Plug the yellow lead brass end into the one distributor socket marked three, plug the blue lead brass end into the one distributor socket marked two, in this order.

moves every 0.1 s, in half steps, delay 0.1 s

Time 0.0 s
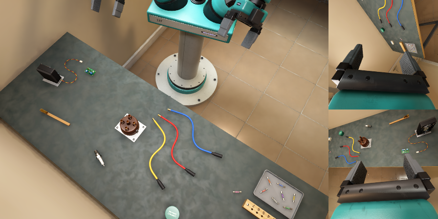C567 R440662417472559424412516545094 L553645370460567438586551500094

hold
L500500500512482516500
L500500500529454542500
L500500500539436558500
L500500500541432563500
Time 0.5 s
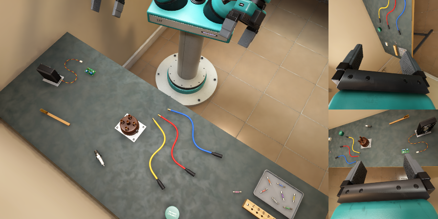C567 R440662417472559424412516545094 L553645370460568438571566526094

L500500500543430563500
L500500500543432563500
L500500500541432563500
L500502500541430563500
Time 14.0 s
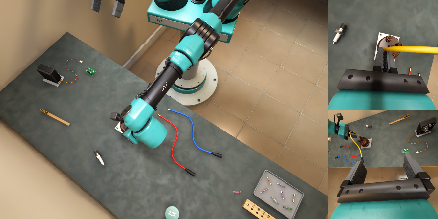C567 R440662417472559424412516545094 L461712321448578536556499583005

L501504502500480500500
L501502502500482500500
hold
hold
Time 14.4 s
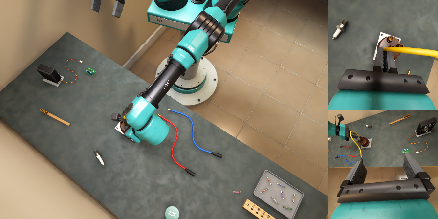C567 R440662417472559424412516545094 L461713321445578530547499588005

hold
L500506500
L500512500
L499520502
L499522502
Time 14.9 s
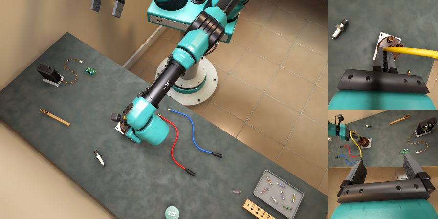C567 R440662417472559424412516545094 L461714321444577530547499588005

L499522502499504498500
L499526502499506498500
L498526501499496496500
L498526501499488496500
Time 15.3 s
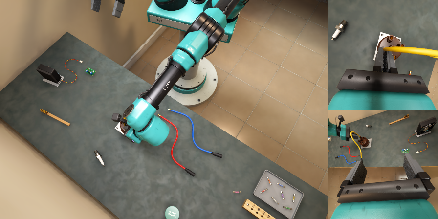C567 R440662417472559424412516545094 L461714321444577531549500587005

L499522504499498498500
L502520507499510496500
L502520507499502496500
L500520508501492496500
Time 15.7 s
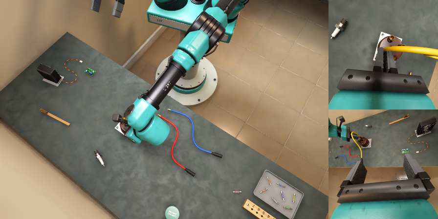C567 R440662417472559424412516545094 L461716321444577530547500588006

L497522503501500496500
L496522499499512496500
L498522499499504496500
L502520501499490496500
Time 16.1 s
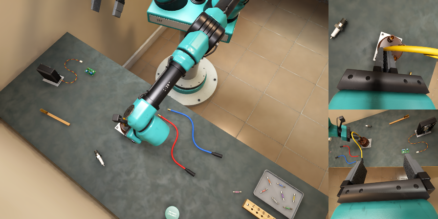C567 R440662417472559424412516545094 L461716321444577531548499588005

L503518503499498498500
L505518506499510498500
L503518505499502496500
L500520506499490496500
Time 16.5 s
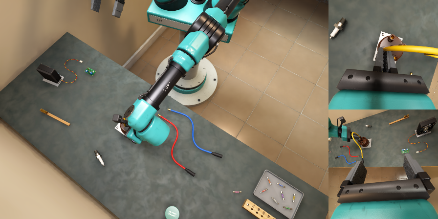C567 R440662417472559424412516545094 L461717321444577530547500588006

L501520504501496496500
L499522502501506496500
hold
hold
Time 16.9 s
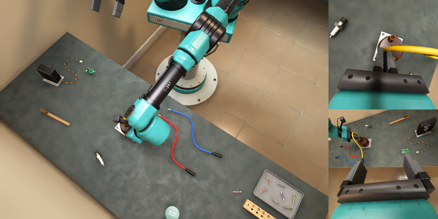C567 R440662417472559424412516545094 L461717321443577529545500589005

L500508500
L502498501
L502496501
hold
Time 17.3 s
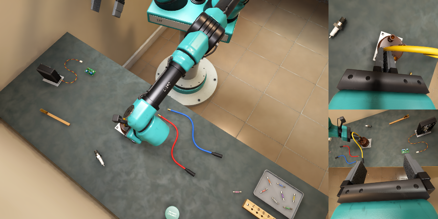C567 R440662417472559424412516545094 L461717321444577530546499589006

L500496500
hold
hold
L500496500500502500510
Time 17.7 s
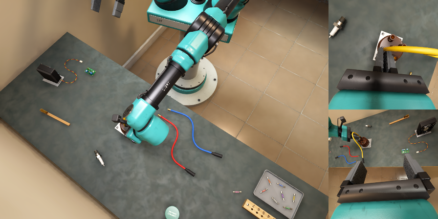C567 R440662417472559424412516545094 L461717321445578529546499589006

L500496500500500500509
L502496501500500500500
hold
L501500498
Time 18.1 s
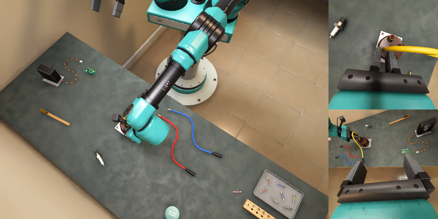C567 R440662417472559424412516545094 L461716321445578529546499589015

L506492495
L515480492500500500503
L527466485
L535458481500500500515
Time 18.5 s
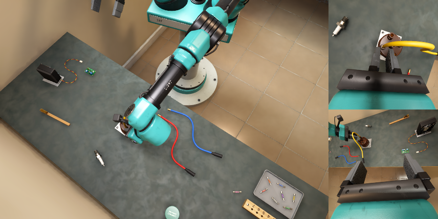C567 R440662417472559424412516545094 L463713320445578529546499589018

L537458480
L532468483
L518482489
hold
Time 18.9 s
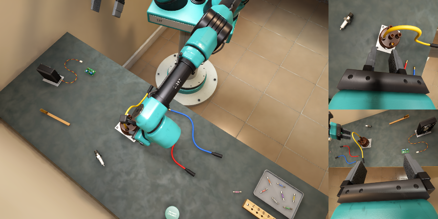C567 R440662417472559424412516545094 L471705316445578529546499589032

hold
hold
L496500499505490504500
L496498501511482505500
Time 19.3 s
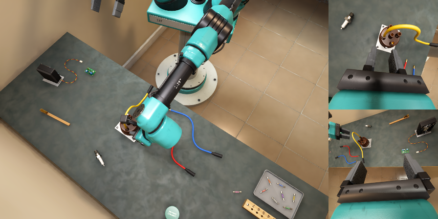C567 R440662417472559424412516545094 L471705316444578529545499589032

L505498504515478505500
L514502509520474504500
L527506515522474503500
L531508520523476501500
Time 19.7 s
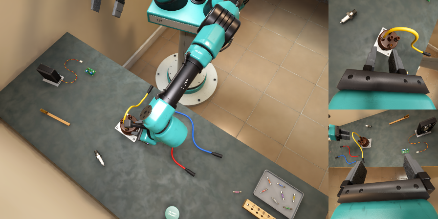C567 R440662417472559424412516545094 L473705317436572528529488595032

L536508526523476499500
L539510529524476497500
L539510529522480496500
L534510527525478495500
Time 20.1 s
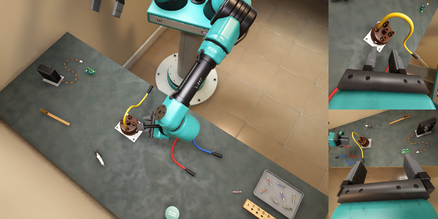C567 R440662417472559424412516545094 L480707323432568528511471595032

L522506517541460488500
L506502506561442477500
L500500500570436471500
L500500500571434472500
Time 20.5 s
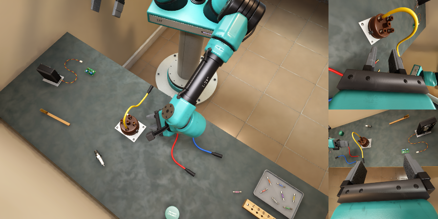C567 R440662417472559424412516545094 L484708326431566529475441577033

L500500500571432472500
L500500500572432470500
L500500500571432472500
L500500500571432472500
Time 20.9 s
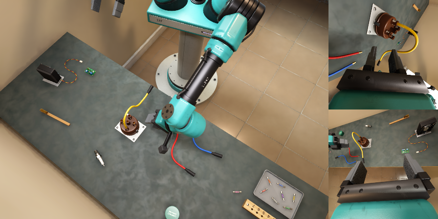C567 R440662417472559424412516545094 L484708326431566529434426514033

L500500500571432472500
L498500499570434471500
L508502507560444476500
L523508522540464487500
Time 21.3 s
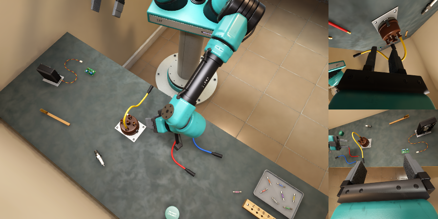C567 R440662417472559424412516545094 L484708326431566529432453444033

L536512532525476495500
L542516540522480496500
L545518545525480495500
L544520547523480494500
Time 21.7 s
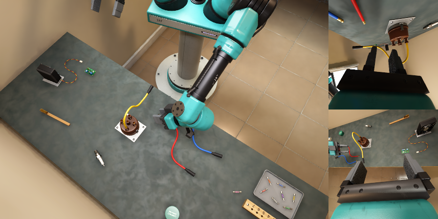C567 R440662417472559424412516545094 L492711334428564529443470423032

L542522546523478492500
L543524544525478493500
L536526540523480494500
L529528534519482493500
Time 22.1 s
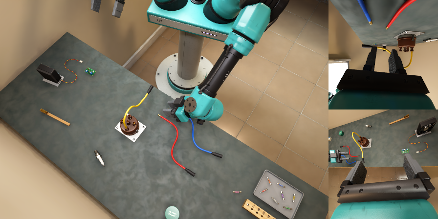C567 R440662417472559424412516545094 L501716344427562528456488411032

L520530525516486495500
L510528514512490495500
L505520506507492498500
L501510502
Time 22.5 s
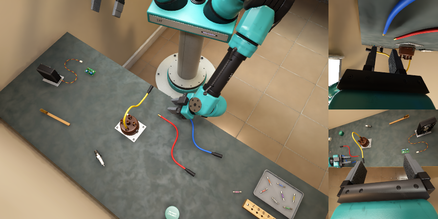C567 R440662417472559424412516545094 L505722348426562527465499406032

hold
L500500500
hold
L499510502501500498486
L499526502
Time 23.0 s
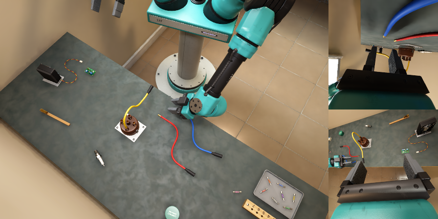C567 R440662417472559424412516545094 L505723349426561527466500406032

L499536502
L500534500
L500526500
L500520500
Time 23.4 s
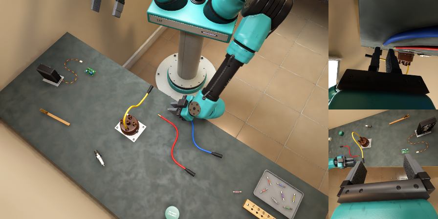C567 R440662417472559424412516545094 L505729349426562527466500406018

L500512500
L500506500
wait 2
L500504500500500500482
L500502500
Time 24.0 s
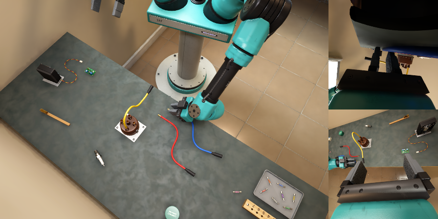C567 R440662417472559424412516545094 L505732349426562527466500406019

hold
hold
hold
hold
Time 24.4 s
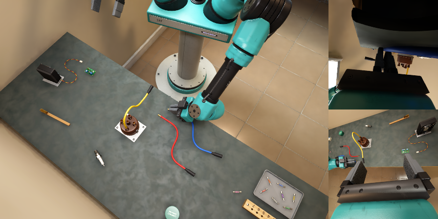C567 R440662417472559424412516545094 L505732349426562527466501406006

hold
L498474501498500499500
L496446501495502494500
L491426501490504486500
L485420502484508478500
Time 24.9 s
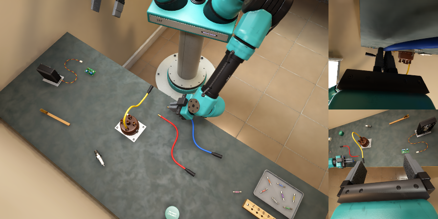C567 R440662417472559424412516545094 L505724349428564526465499406005

L475414501480510475500
L468418501481510473500
L464428502479510473500
L458432502479510473500
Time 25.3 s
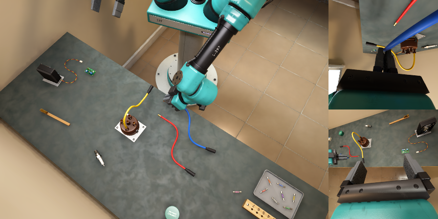C567 R440662417472559425412516545094 L499706349444580521458494410005

L456442501479508473500
L452450500479510473500
L449458497479510473500
L447464496479510473500
